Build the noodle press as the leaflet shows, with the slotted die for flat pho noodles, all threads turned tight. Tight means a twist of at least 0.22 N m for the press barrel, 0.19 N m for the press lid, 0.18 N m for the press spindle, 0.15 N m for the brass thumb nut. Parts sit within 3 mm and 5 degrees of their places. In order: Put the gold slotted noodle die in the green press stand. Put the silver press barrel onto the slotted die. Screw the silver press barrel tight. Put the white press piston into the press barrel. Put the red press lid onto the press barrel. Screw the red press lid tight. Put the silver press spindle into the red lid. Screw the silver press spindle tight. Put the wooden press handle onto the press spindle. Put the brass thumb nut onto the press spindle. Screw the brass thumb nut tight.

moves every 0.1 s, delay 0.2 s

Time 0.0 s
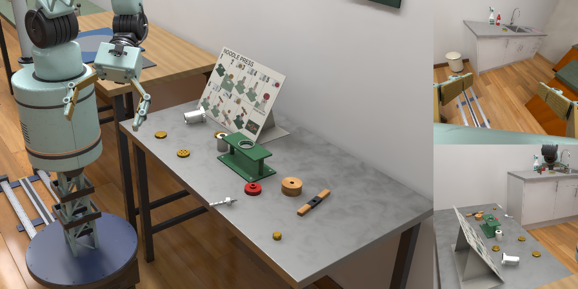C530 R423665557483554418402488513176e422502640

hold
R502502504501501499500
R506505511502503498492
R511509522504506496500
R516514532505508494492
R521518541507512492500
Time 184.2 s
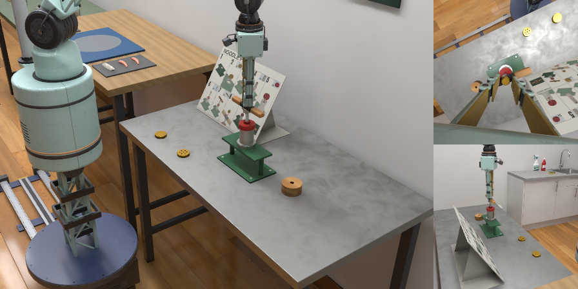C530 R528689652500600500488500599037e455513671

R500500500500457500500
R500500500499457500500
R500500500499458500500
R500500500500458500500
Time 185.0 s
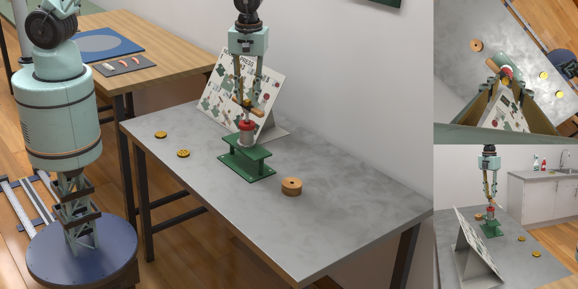C530 R528689652500600499402500521037e455513672

R500500500500458500500
R500501500500457500500
R500500500500457500500
R500499500500458500500
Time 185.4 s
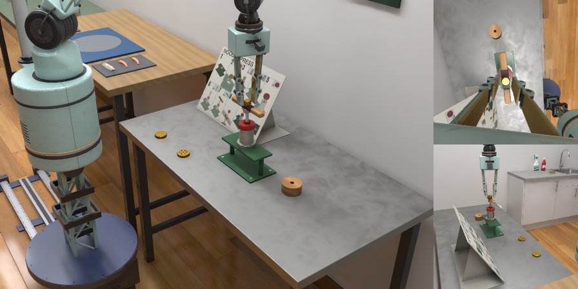C530 R528689652500600500408500461037e455513672

R500500500500460500475
R500500500500473500500
R500500500500487500500
R500500500500496500500
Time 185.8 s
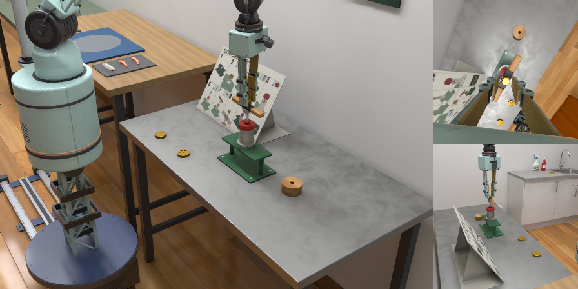C530 R528689652500600500447500415037e455513671

hold
R500500500
hold
hold
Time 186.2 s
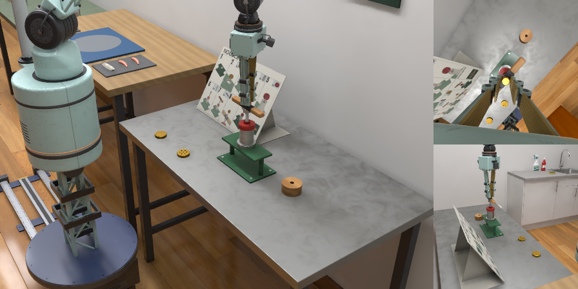C530 R528689652500600500458500409027e455513671

hold
R500500500500517500500
R500500500500534500500
R500500500500543500500
R500500500500543500500
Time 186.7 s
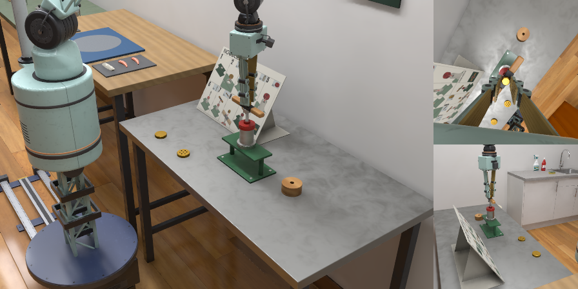C530 R528689652500600500444500417027e455513671

R500500500500543500500
R500500500500543500500
R500500500500543500500
R500500500500542500500
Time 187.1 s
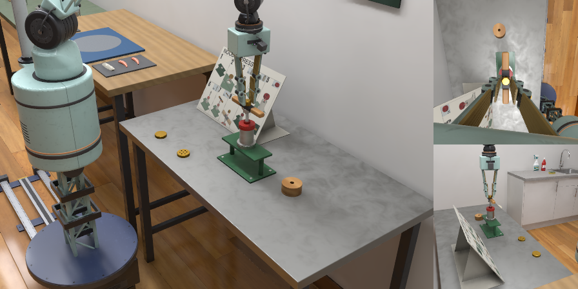C530 R528689652500600500406500466027e455513671

R500500500500542500500
R500500500500543499500
R500500500500543499500
R500500500500543500500
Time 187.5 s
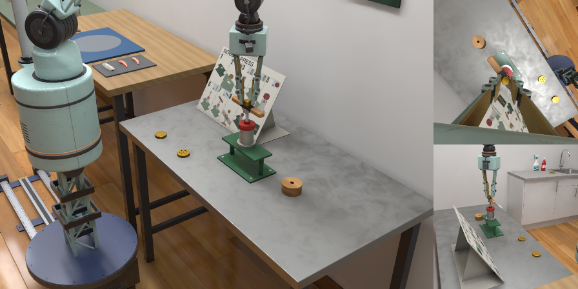C530 R528689652500600500403500526027e455513672

R500500500500543500500
R499500500500543500500
R499500500500543499500
R499500500500542500500
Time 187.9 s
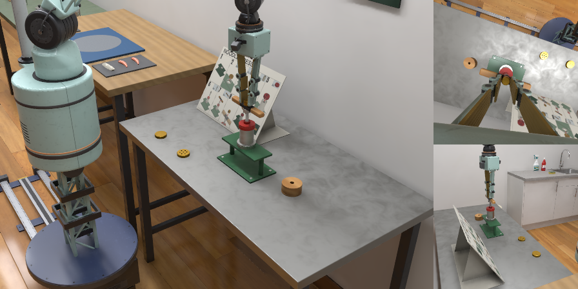C530 R528689652500600499437501577027e455513672

R499500500500542500500
R500500500500543500500
R499500500500543500500
R499500500500543500500
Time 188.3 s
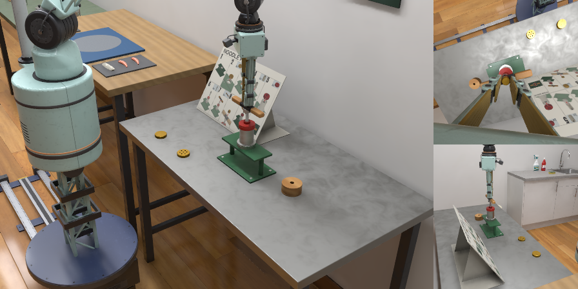C530 R528689652500600499493501600027e455513672

R499500500500543500500
R499500500500543500500
R499500500500543500500
R499500500500543500500
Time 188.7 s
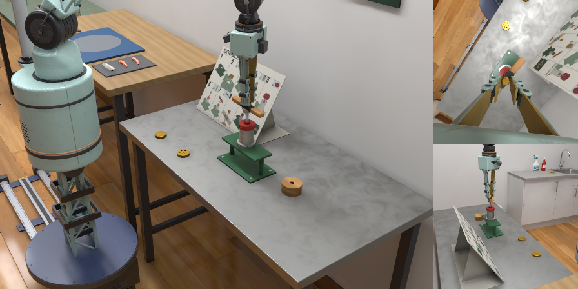C530 R528689652500600499552501585027e455513672

R500500500500542499500
R500500500501542499500
R500500500501543499500
R500500500501543499500
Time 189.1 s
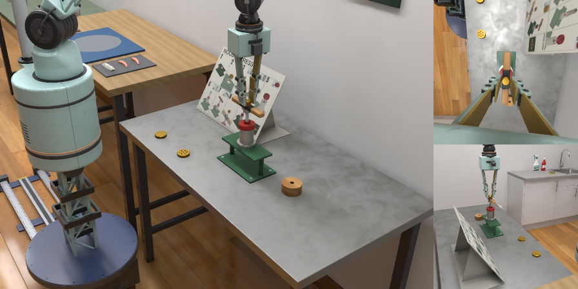C530 R528689652500600499592500539027e455513672

R500500501500543499500
R500500501500543500500
R500500500500543499500
R500500500500543499500
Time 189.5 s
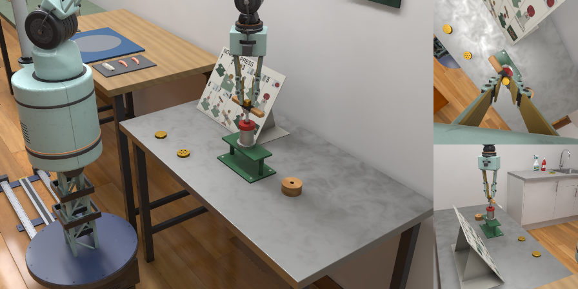C530 R528689652500600499598500478027e455514671

R500500500500542499500
R500500500500542500500
R500500500500543499500
R500500500500543499500
